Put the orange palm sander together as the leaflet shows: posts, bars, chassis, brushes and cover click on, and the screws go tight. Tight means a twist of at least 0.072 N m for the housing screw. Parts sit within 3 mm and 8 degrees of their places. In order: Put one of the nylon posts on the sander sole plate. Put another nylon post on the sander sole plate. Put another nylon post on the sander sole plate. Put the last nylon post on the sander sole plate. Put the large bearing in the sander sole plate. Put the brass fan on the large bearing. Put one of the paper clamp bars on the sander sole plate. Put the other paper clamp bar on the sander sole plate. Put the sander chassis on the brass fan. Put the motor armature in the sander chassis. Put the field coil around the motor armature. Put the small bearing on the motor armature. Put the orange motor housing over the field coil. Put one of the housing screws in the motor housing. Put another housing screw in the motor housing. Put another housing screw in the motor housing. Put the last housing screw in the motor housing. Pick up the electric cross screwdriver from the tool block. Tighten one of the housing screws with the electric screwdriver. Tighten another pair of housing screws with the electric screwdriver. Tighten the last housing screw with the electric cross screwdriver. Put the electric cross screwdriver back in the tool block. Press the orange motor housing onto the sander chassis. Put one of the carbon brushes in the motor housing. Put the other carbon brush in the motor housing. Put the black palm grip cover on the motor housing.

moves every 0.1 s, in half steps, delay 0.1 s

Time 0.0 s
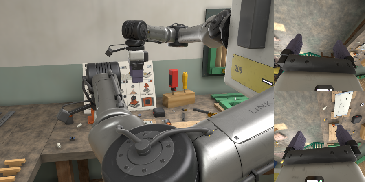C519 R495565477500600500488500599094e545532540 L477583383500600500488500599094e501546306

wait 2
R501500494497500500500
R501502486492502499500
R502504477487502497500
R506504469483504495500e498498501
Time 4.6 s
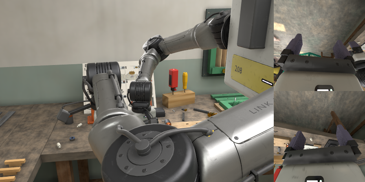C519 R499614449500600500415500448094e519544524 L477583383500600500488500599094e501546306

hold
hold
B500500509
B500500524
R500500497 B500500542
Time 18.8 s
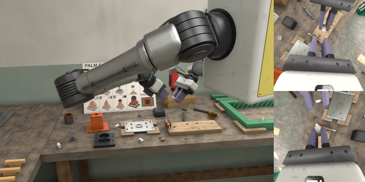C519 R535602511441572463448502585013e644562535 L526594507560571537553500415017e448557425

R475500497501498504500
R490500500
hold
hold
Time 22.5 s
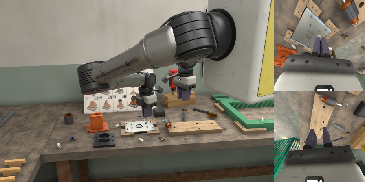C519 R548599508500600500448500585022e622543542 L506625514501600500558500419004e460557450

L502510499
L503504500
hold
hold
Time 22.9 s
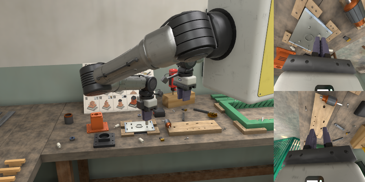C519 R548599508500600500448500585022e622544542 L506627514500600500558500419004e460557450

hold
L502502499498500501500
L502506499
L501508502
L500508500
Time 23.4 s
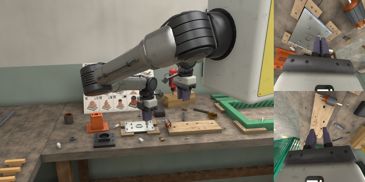C519 R548599508500600500447500585022e622544542 L506628514499600500558500419004e461558451

L500508500
L500508500
L500510500
L500512500499500498500
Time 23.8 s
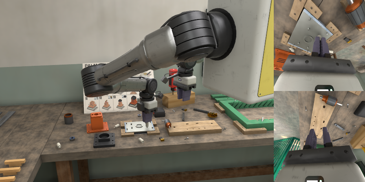C519 R548599508500600500447500585022e622544542 L506629514499600500558500419004e461559450

L499518496
L499524493497500500500
L500534487
L500542484
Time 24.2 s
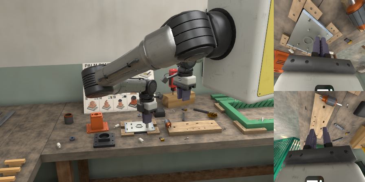C519 R548599508500600500447500585022e622543542 L506631514500600499558499418004e462560450

L500542484
L501538486
L501522492
L500506497498500501500
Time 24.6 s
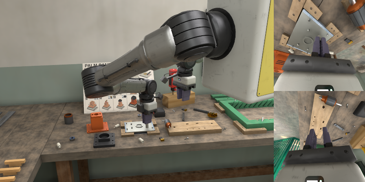C519 R548599508500600500448500585022e622544542 L506631514500600499558499418004e462560450

L502504499
L502502499500500500500
hold
hold
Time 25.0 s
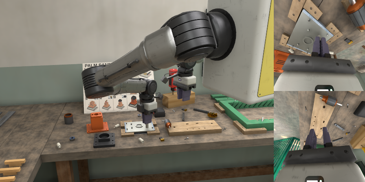C519 R548599508500600500447500585022e622544542 L506631514500600499558500418004e462560450

L502502499500500500511
hold
hold
hold
L500502500
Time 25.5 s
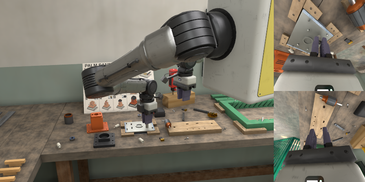C519 R548599508500600500447500585022e622544542 L507631514500600500558500418015e462560450

hold
L498498501
L498480501500498500500
L492458499500494500513
L464450491500484500500
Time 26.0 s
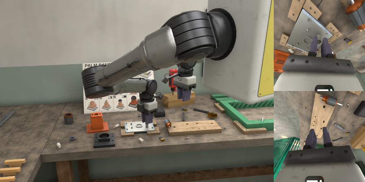C519 R548599508500600500448500585022e622544542 L506626514500600499559499419015e460558450

L432454480500470500500
L404464470500460500500e448466442
L386474464500456500500
L374484463500452500500
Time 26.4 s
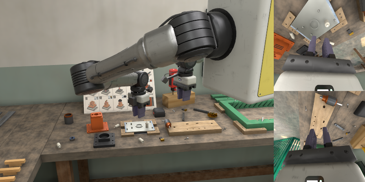C519 R548599507500600500447500585022e622544542 L490619509500600500576500435028e450551438

L373494461500450500500
L375498460500448500500
L373500461498448501500
L373504461498448501500e481484448
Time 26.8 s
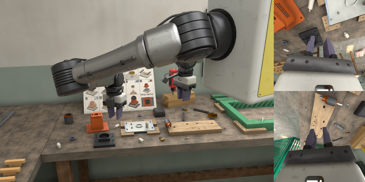C519 R548599507500600500447500585022e622544542 L459617499500600499596500473028e443548423

L374508463501448502500e485484456
L376512462501448502500e488488463
L376516462500448500500e494498471
L377522463500450500500e499504483
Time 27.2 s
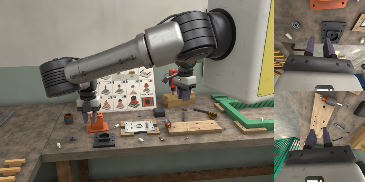C519 R548599507500600500447500585022e622544542 L436619491500600499600500507028e441546414

L380532463501452502500e502506496
L391542467501456502500
L412552474500464500500
L452556485500478500500
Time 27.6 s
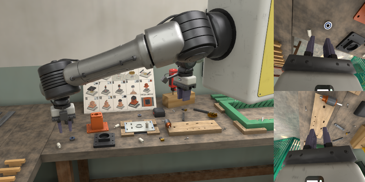C519 R548599507500600500447500585022e622544542 L411627484500600500591500541028e443549416

L485548497500490503500
L500528500
L501510502
L498500501500500500500
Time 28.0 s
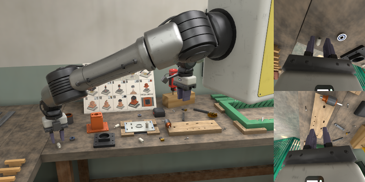C519 R548599508500600500447500585022e622544542 L407635482500600500588500547028e444553419

hold
hold
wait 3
L501500502
hold
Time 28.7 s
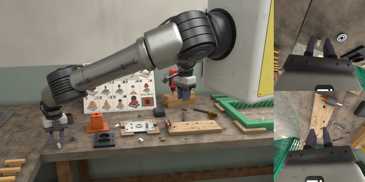C519 R548599508500600500447500585022e622544542 L407635483500600500588500548028e445553420

hold
hold
L500512500
L500522497
L502526499
